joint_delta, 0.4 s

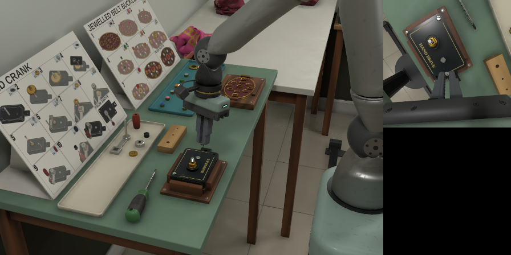R joints -3 10 -5 124 11 45 -77, 436 16 88, 4 12 -99, 92 -38 -1, 8. Torso joints 463. Camera 129 976 729, 28 -81 -52, -95 -32 -1

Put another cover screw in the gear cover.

R649522528527723590001492
